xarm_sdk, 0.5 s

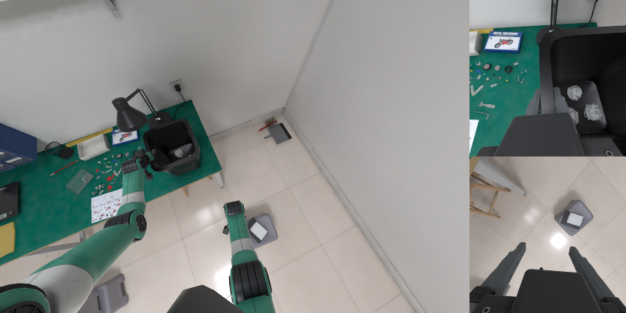R 272 42 878, 0 0 -100, 0 -100 0, 80. L 309 570 962, 39 48 -79, 81 -58 5, 20. Base. Camera 249 28 1736, 31 18 -93, 50 -87 0
right.set_servo_cartesian([272.2, 42.3, 877.6, -180.0, 0.0, 0.0])
right.set_gripper_position(850)
left.set_servo_cartesian([309.1, 569.8, 962.5, 176.3, -38.0, 56.4])
left.set_gripper_position(211)
base.move(0.0, 0.0, 0.0)

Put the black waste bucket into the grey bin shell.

right.set_servo_cartesian([272.1, 42.3, 877.6, -180.0, 0.0, 0.0])
left.set_servo_cartesian([280.5, 530.1, 1003.0, 175.8, -37.5, 56.8])
left.set_gripper_position(5)
base.move(-0.1, 0.1, 0.0)
